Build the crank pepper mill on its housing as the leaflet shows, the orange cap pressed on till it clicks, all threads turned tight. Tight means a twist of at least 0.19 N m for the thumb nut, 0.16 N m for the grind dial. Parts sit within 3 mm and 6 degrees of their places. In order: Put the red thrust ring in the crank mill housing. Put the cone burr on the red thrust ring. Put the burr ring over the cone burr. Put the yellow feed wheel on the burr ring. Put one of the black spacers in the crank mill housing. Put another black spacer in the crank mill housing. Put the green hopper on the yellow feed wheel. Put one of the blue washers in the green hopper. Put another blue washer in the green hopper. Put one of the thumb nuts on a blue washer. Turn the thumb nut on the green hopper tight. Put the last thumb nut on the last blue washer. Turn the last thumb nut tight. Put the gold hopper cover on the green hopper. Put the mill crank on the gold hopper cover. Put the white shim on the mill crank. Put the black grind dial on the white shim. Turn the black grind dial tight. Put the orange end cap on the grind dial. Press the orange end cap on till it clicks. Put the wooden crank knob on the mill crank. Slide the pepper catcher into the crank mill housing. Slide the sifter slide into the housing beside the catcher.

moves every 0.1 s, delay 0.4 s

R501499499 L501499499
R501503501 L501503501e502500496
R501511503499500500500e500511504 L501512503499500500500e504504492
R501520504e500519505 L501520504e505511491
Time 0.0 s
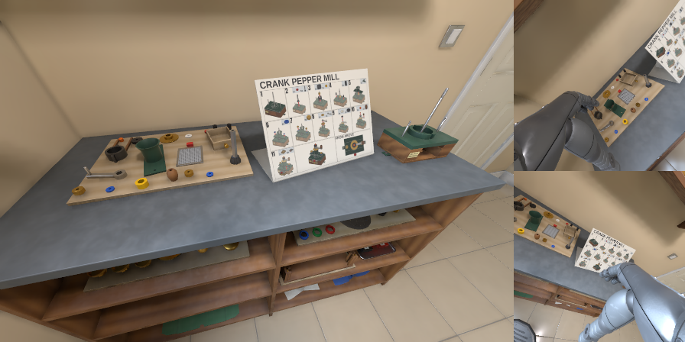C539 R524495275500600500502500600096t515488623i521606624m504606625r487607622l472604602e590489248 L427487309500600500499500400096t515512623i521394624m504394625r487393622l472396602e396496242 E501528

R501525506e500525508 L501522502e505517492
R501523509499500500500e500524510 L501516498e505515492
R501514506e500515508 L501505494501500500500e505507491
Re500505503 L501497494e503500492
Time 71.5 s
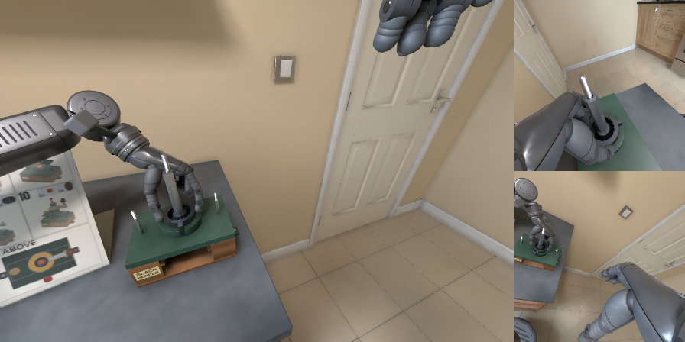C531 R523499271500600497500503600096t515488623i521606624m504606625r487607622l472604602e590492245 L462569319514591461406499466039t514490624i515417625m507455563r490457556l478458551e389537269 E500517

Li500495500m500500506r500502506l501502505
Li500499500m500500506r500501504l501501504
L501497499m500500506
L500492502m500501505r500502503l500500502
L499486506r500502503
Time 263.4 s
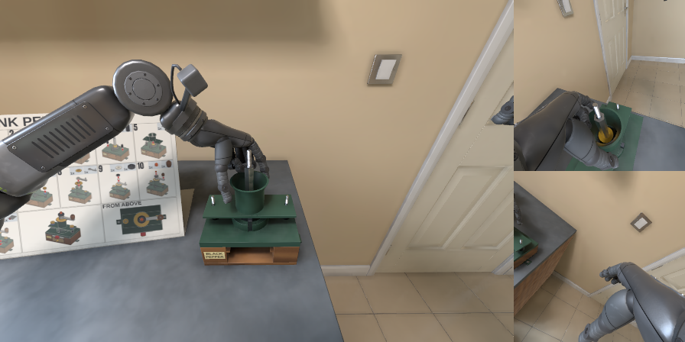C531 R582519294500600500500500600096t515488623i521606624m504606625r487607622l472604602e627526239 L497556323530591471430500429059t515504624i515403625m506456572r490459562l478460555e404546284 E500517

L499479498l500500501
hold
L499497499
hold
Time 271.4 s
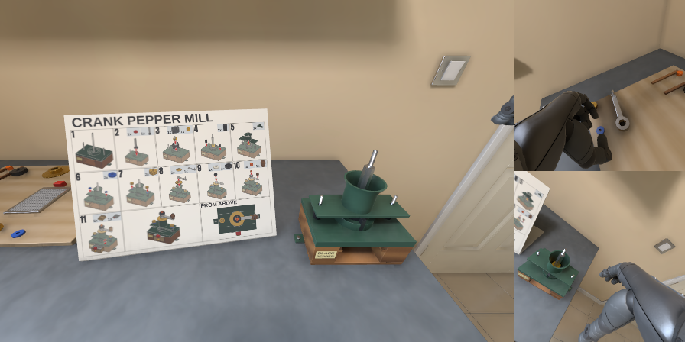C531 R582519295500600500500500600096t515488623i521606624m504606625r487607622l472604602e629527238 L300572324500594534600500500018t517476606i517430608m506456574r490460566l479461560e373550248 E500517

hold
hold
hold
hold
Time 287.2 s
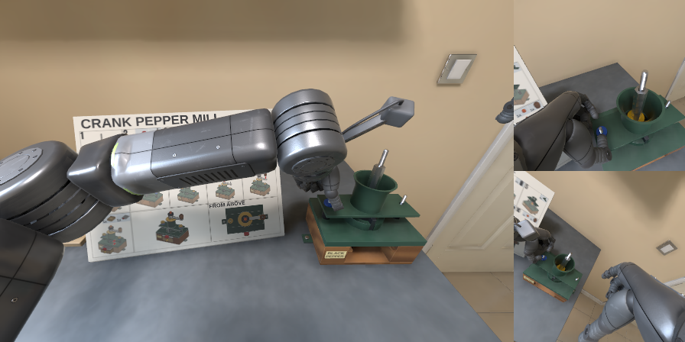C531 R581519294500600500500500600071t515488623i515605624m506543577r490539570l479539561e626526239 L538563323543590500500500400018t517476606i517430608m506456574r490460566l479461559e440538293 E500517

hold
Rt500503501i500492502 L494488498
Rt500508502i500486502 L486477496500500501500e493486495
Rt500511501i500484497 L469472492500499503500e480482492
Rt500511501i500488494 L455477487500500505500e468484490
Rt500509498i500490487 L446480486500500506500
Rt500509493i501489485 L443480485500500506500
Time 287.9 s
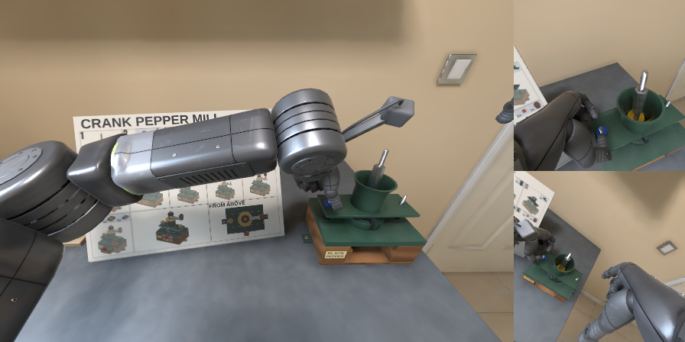C532 R581519294500600500500500600068t515489623i515601625m506543574r490540567l479539560e626526239 L537561322544590500500500400018t517476606i517430608m506456574r490460566l479461559e438535292 E500517

Rt500511486i501490489 L444480485499500506500
Rt500511484i501490495 L444480485499500507500
Rt500511488i500498499 L445480485500500507500
Rt501512494i501495500 L444480485500500507500e461494478
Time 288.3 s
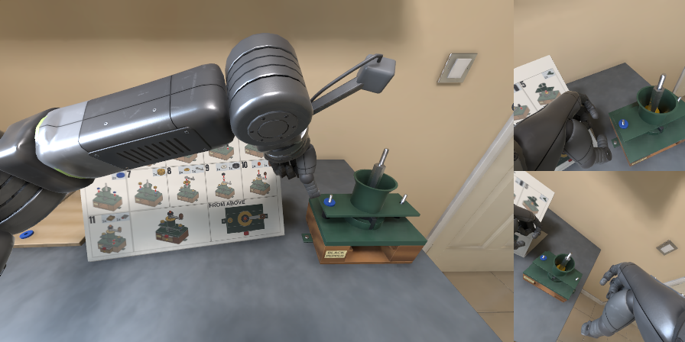C532 R581519294500600500500500600047t515501625i515584619m506543574r490540567l479539560e626526239 L523553319538592501501501400018t517476606i517430608m506456574r490460566l479461559e428531288 E500517

Rt500502500i501497499r500501499 L443480485500501506500e462494475
Rt500500499i500498500 L444480485499501506500
Rt501502499i500499500 L443481485499500506500
L445481486500500507500
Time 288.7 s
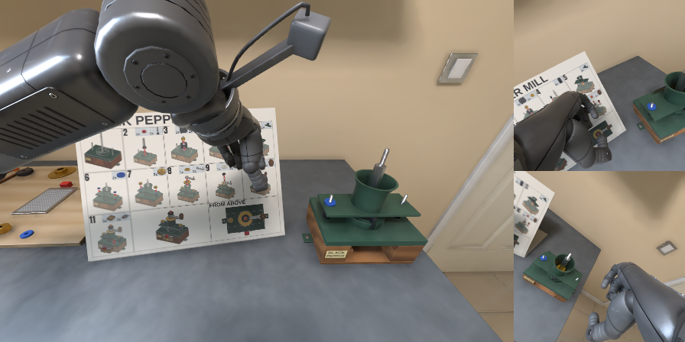C532 R582519294500600500500500600027t516515608i517572608m506543574r490540567l479539560e626526239 L501545313530595501501501400018t517476606i517430608m506456574r490460566l479461559e412529282 E500517

L444480486500500507500
Rt500501500i500498500 L444480485500500507500e471496467
Rt500505499i501494498m500500498r500500498l500501498 L444480485499500506500e471495463
Rt500501500i500501500m500501500r500499500l500501500 L444480485500500506500e474494461
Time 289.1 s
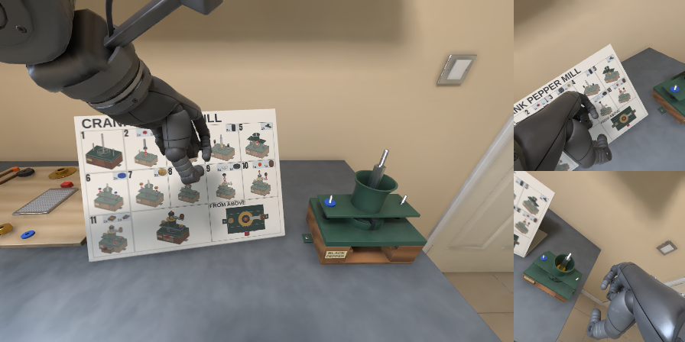C531 R582519295500600500500500600020t516521606i517570608m506543574r490541566l479539560e627526239 L476537307522598500501500400018t517476606i517430608m506456574r490460566l479461559e395528270 E500517

Ri500502500m500500501l500500501 L445481485500500506500e478499467
Rm500500501r500500501l500500501 L445481485500500507500e481503472
L445481486499500507500
L448482487500500506500
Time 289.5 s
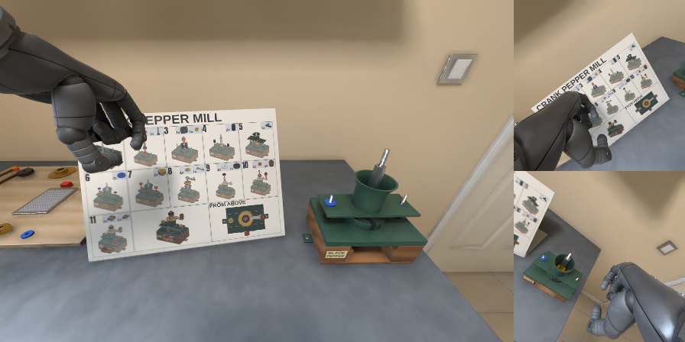C532 R582519294500600499500501600016t517524606i517568607m506543574r490541566l479539559e627526239 L456531302514599500500500400018t517476606i517430608m506456574r490460566l479461559e386527260 E500517

L456484488500500505500
L468488490500500504500e494501487
L483493494
L494497497
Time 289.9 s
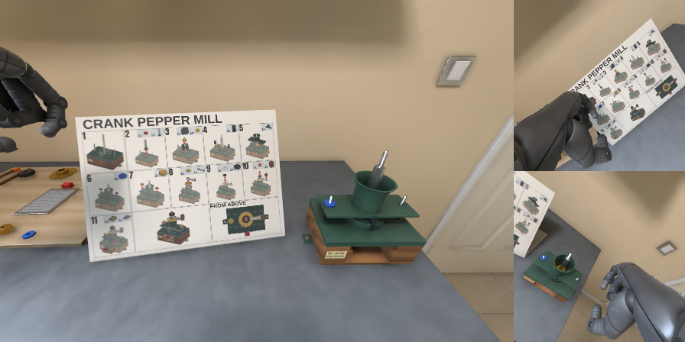C531 R582519295500600500500500600017t517524606i517570607m506544574r490540566l478539560e627526239 L432523297505600500500500400018t517476606i517430608m506456574r490460566l479461559e377529247 E500517

hold
hold
hold
hold
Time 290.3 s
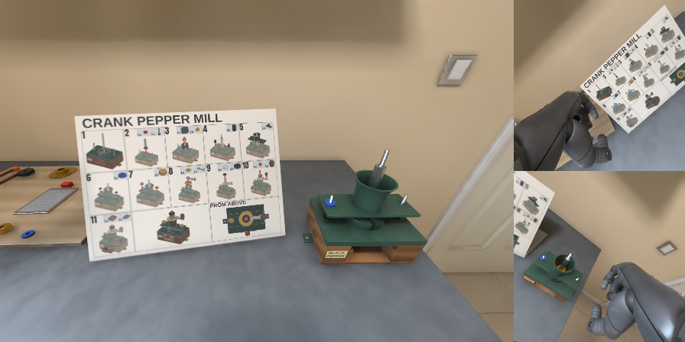C531 R582519295500600500500500600017t517524606i517570607m506543574r490540566l478539559e627526239 L420519293501600500500500400018t517476606i517430608m506456574r490460566l479461559e375529244 E500517

L501499499
L502499499
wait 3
B500501501
B501509509
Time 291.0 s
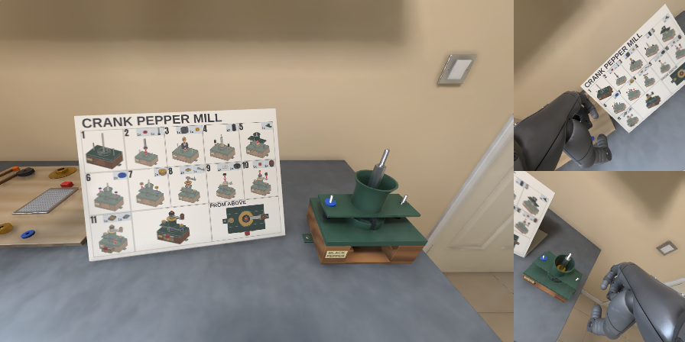C531 R582519295500600500500500600017t517524606i517570607m506543574r490540566l478539559e627526239 L421519293501600500500500400018t517476606i517430608m506456574r490460566l479461559e375529244 E500517

B502524524
B503540539
B503550548
L491502500500499499500 B503549546
B502540538
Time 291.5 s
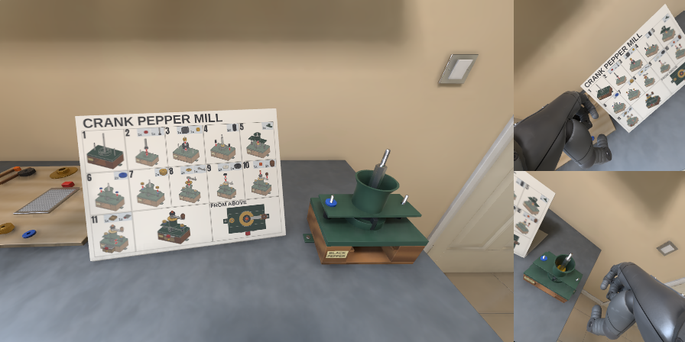C531 R582519295499600500500500600017t517524606i517570607m506543574r490540566l478539559e626526239 L421519293500600500500500400018t517476606i517430608m506456574r490460566l479461559e374529244 E500517

B501523523
B501511513
B504515517
B509530533
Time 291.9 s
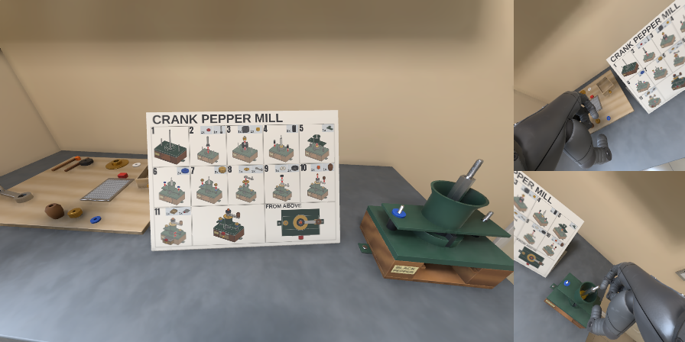C532 R581518295501600499500501600017t517524606i517570607m506543574r490540566l478539559e626526240 L420520293501600500501500400018t517476606i517430608m506456574r490460566l479461559e375529242 E500517

L490503502500500499500 B512544548
L483505502 B512549552
B511544547
B508531533
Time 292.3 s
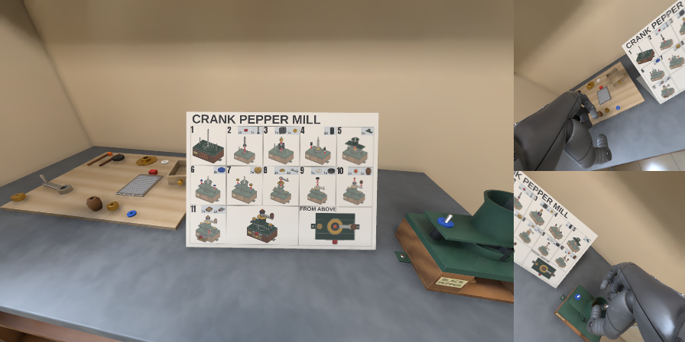C531 R582520295498600500500500600017t517524606i517570607m506543574r490540566l478539559e621527242 L421518294499600500501500400018t517476606i517430608m506456574r490460566l479461559e370529243 E500517

B503513514
hold
hold
hold
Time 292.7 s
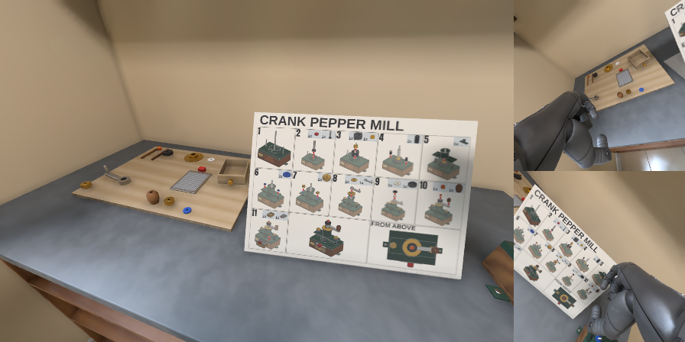C532 R581518295501600499500501600017t517524606i517570607m506543574r490540566l478539559e628525238 L420520293501600500501500400018t517476606i517430608m506456574r490460566l479461559e377529242 E500517

hold
hold
hold
hold
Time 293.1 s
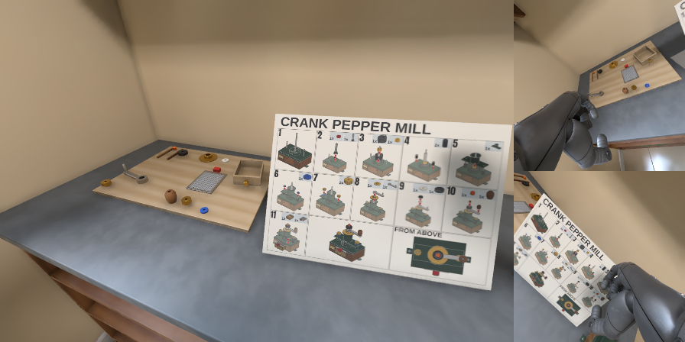C531 R583519294499600500500500600017t517524606i517570607m506543574r490540566l478539559e627527239 L422518293500600500500500400018t517476606i517430608m506456574r490460566l479461559e375529244 E500517

hold
hold
hold
R486499500500500501500
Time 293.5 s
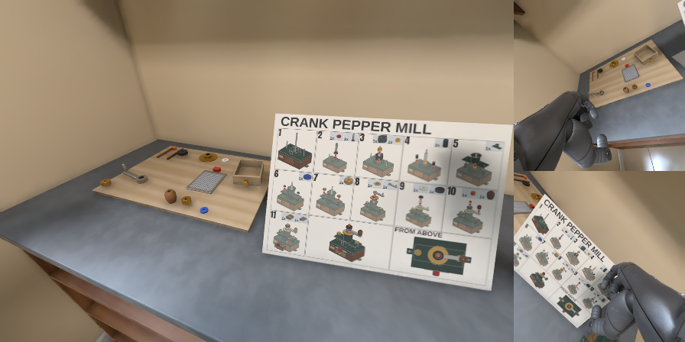C531 R582519295500600499500501600017t517524606i517570607m506543574r490540566l478539559e627526239 L421519293501600500501500400018t517476606i517430608m506456574r490460566l479461559e376529243 E500517

R472499502500501503500
R456499504500501504500
R448499506500501505500
R441499506501501505500e478478518
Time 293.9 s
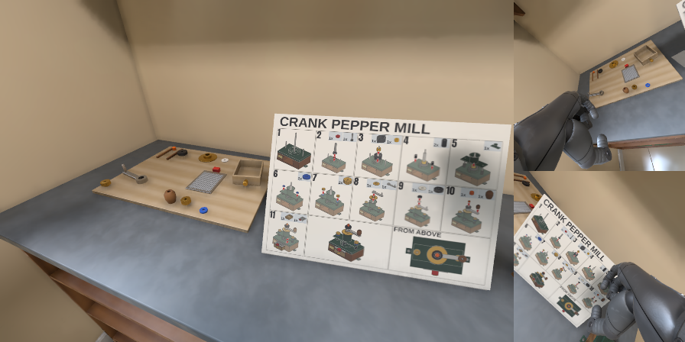C531 R582519295500600500500500600017t517524606i517570607m506543574r490540566l478539559e626526239 L421519293500600500501500400018t517476606i517430608m506456574r490460566l479461559e375529244 E500517

R440499506500501506500e476477517
R441499506500501506500
R443502507500502506500
R443508510501502506500
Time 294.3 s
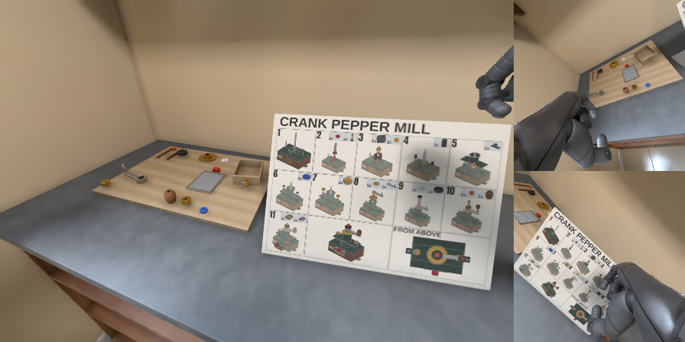C531 R564519297494600500501501600017t517524606i517570607m506543574r490540566l478539559e620519246 L421519293500600500501500400018t517476606i517430608m506456574r490460566l479461559e375529244 E500517

R445513512501501506500e472489521
R448520515501501505500e473493521
R453526518500501505500e475497522
R457533521500501504500e477502524
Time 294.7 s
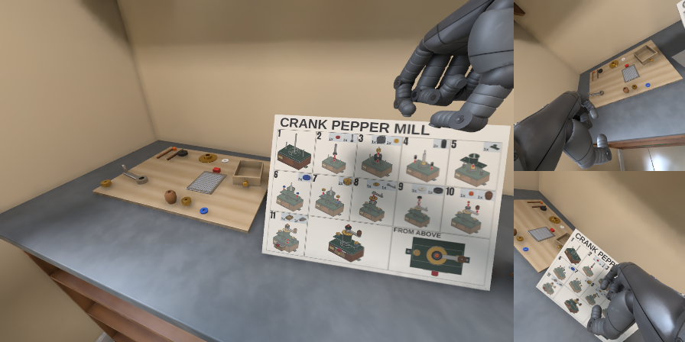C531 R543519300488599500503501600017t517524606i517570607m506543574r490540566l478539559e612513252 L421519294500600500501500400018t517476606i517430608m506456574r490460566l479461559e376529244 E500517

R461537522501500504500e478505524
R463540522501500503500
R464539522501501503500
R464538523501501504500
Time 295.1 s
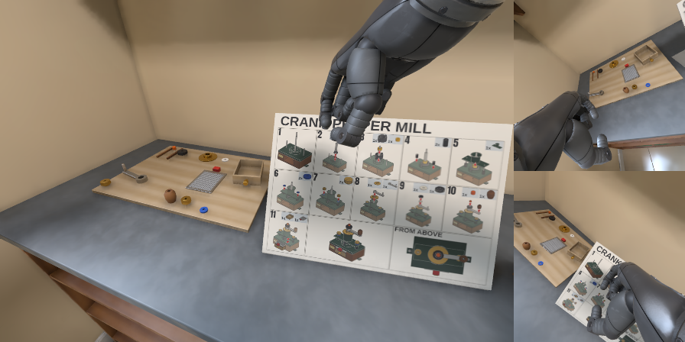C532 R520528307481598500505501600017t517524606i517570607m506543574r490540566l478539559e599509263 L421519293500600500501500400018t517476606i517430608m506456574r490460566l479461559e376529243 E500517

R463539523501501504500
R463539523500501504500
R463539523500501503500
R464539523501501503500
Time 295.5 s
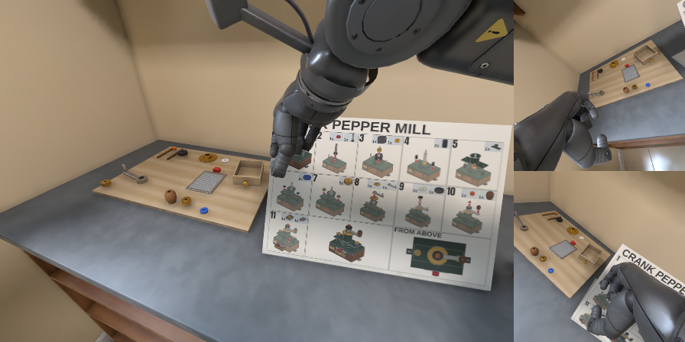C531 R506542315477597501505500600017t517524606i517570607m506543574r490540566l478539559e591512270 L421519293500600500501500400018t517476606i517430608m506456574r490460566l479461559e376529243 E500517

R463539522501501504500e467517519
R463539522501501504500
R464537523501501503500
R465538523501500503500
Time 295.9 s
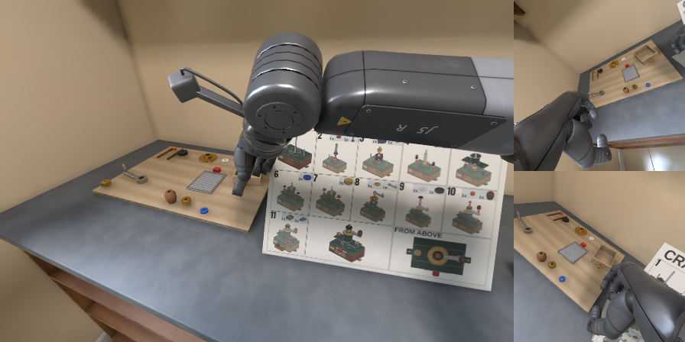C531 R489560326473596501507501600017t517524606i517570607m506543574r490540566l478539559e576520282 L421519293500600500501500400018t517476606i517430608m506456574r490460566l479461559e376529243 E500517

R467536521501500503500
R476532515501501503500
R486525509
R495513504
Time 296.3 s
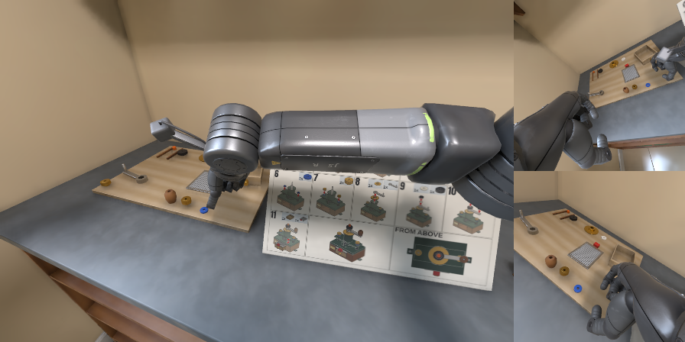C532 R476574334469595502507501600017t517524606i517570607m506543574r490540566l478539559e566525287 L421519293500600500501500400018t517476606i517430608m506456574r490460566l479461559e376529243 E500517

R499504501
hold
hold
R501499499
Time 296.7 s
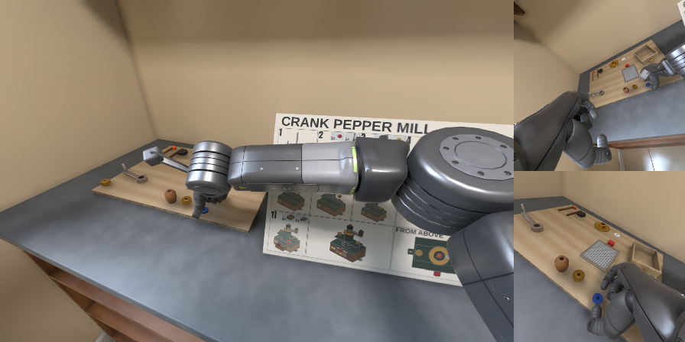C532 R465587340466594502508500600017t517524606i517570607m506543574r490540566l478539559e556534291 L421519293500600500501500400018t517476606i517430608m506456574r490460566l479461559e376529243 E500517

hold
hold
R502498499
hold
hold
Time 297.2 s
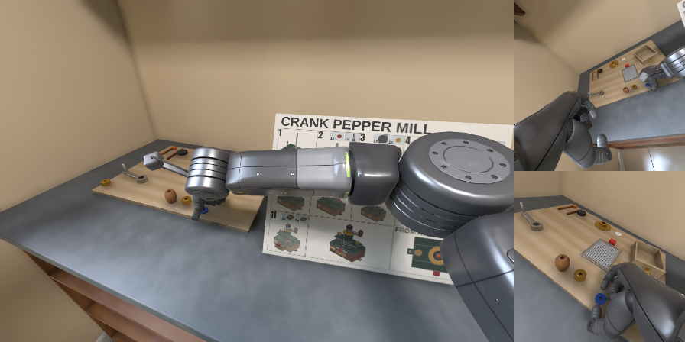C532 R464589341466594503508500600017t517524606i517570607m506543574r490540566l478539559e555535292 L421519293500600500501500400018t517476606i517430608m506456574r490460566l479461559e376529243 E500517

hold
R503504503
R505509505
R505511505
R503508502
hold
